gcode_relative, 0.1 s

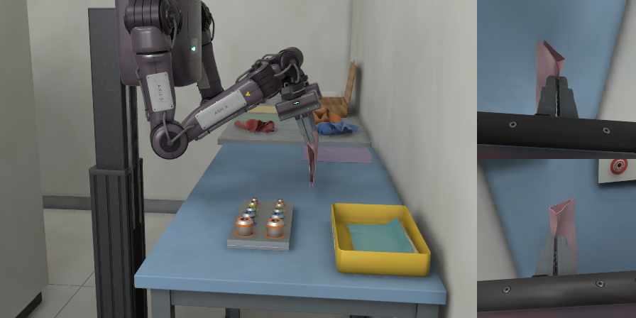R 465 -90 181, 34 0 -94, -94 0 -34, 2. L 465 90 182, 34 0 -94, 94 1 34, 2. Base. Camera 519 -1635 493, -15 96 -23, 99 16 0

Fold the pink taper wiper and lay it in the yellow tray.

T1 G91 G1 X0.1 Y-0.4 Z-0.1 A0.0 B0.0 C0.0 S0.0
T2 G91 G1 X0.1 Y-0.4 Z0.0 A0.0 B0.0 C0.0 S0.8
M100 (base) 4.7 -28.4 -0.7
